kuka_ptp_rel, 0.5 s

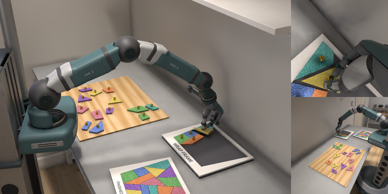R joints -10 61 65 35 -11, 710 121 44, -29 -16 -94, 89 30 -33, 6, tips 20 20 126, 20 40 114, 5 40 64. Torso joints 628. Base. Camera 302 -1335 985, 8 88 -46, 99 -11 -4

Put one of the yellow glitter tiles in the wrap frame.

PTP_REL {A1 0.20, A2 1.50, A3 -0.39, A4 -1.17, A5 0.17}
GRIP(0.0)
SET_thumb({thumb_x 1.1, thumb_y 0.2, thumb_z -0.8})
